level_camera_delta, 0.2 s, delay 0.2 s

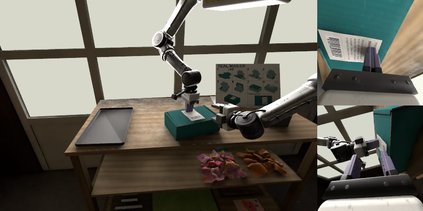R 251 331 619, -32 19 93, 5 98 -18, 50. L 157 384 757, 0 100 0, -32 0 95, 0. Base. Camera 480, -1 43 90, 100 2 0

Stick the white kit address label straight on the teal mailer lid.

R570475524501500500500 L499503500500500500500 B500500500
